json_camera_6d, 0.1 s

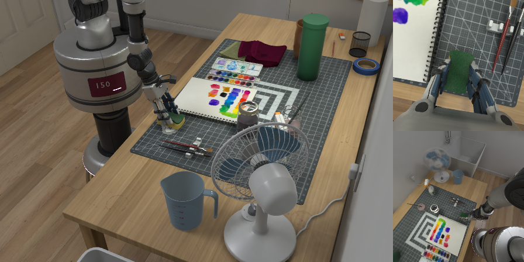R -106 -62 1618, 37 78 51, -40 63 -67, 46. Camera 1032, -4 -77 -64
{"arm": {"position": [-0.106, -0.062, 1.618], "rotation": [0.837, -0.047, -0.546, -0.400, 0.629, -0.667], "gripper": 0.046}}

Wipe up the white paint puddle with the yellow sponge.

{"arm": {"position": [-0.110, -0.048, 1.617], "rotation": [0.837, -0.046, -0.545, -0.400, 0.628, -0.667], "gripper": 0.044}}
